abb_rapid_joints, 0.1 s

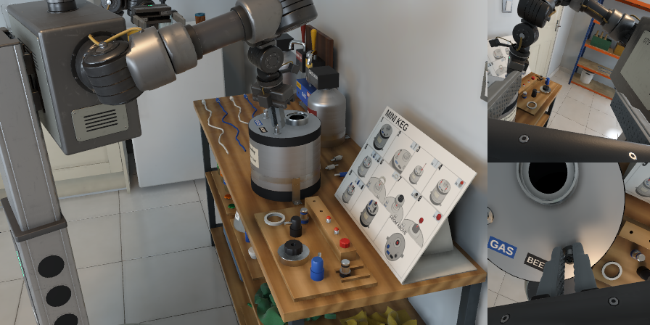R joints 105 14 -117 102 -59 -2 -22, 555 -92 235, 22 9 -97, 32 -95 -1, 12. L joints 30 53 10 128 -65 45 -96, 376 230 487, -4 -99 -11, -100 3 7, 110. Torso joints 794. Camera -233 -1286 833, 44 78 -45, 86 -51 -5
T_ROB_R: MoveAbsJ [105.5,13.9,-116.9,101.8,-58.6,-2.2,-21.7], vmax, fine, tool0;
T_ROB_R: g_MoveTo 12.0;
T_ROB_L: MoveAbsJ [30.1,52.6,9.9,127.9,-65.1,45.2,-95.8], vmax, fine, tool0;
T_ROB_L: g_MoveTo 110.0;
Set_torso [794.5];

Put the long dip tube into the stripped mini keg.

T_ROB_R: g_MoveTo 26.0;
